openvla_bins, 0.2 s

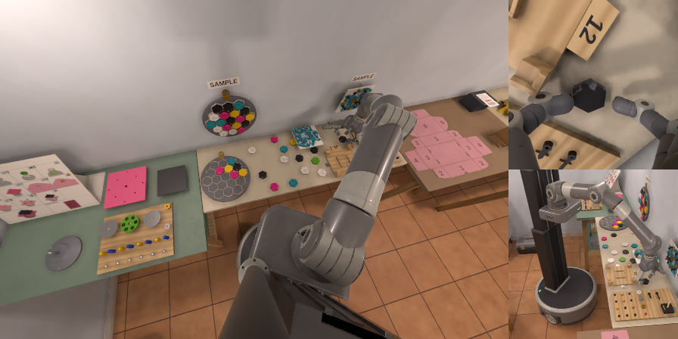R 549 -196 1049, -1 42 91, -71 -64 29, 47, tips 0 -36 158, 30 125 157, 0 34 160, -30 122 159. Base. Head 19 64. Camera 878, 0 -43 -90

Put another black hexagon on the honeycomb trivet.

130 129 128 128 129 130 78 128 128 128 128 128 128 128 128 128 128 128 128 128 128 128 128 128
